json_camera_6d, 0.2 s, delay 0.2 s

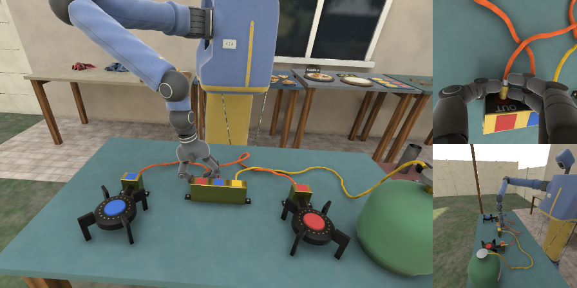R -49 134 815, 21 81 54, 98 -21 -7, 8, tips 0 -16 157, 15 13 160, -15 15 160. Base. Camera 575, 4 -86 -51
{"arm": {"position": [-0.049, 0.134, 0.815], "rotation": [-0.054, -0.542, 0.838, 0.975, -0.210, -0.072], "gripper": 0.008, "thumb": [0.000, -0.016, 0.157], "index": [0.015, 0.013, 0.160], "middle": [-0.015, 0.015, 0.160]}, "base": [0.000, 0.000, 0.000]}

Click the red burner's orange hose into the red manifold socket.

{"arm": {"position": [-0.050, 0.137, 0.809], "rotation": [-0.054, -0.539, 0.841, 0.975, -0.210, -0.072], "gripper": 0.000, "thumb": [0.000, 0.004, 0.144], "index": [0.015, -0.005, 0.149], "middle": [-0.015, -0.005, 0.149]}, "base": [0.000, 0.000, 0.000]}
